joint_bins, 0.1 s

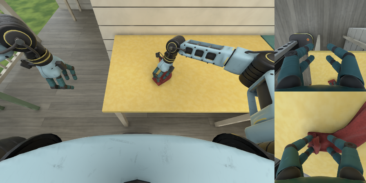R joints 82 38 -98 86 -86 75 -76, 497 -145 825, -9 14 -99, 54 -83 -17, 35, tips 19 -26 131, 19 26 131, -19 26 131, -19 -26 131. L joints 111 83 -103 129 -83 94 46, 362 308 970, 0 0 -100, 100 0 0, 32, tips 18 25 131, 19 -24 131, -19 -24 131, -19 24 131. Torso joints 661. Base. Head 0 62. Camera 118 1 1342, 47 0 -88, 0 -100 0

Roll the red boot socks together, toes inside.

131 126 125 133 119 129 137 81 128 128 128 128 128 128 128 128 128 128 128 128 128 128 128 128 128 128 128 75 128 128 128 128 128 128 128 128 128 128 128 128 128 128 128 128 128 128
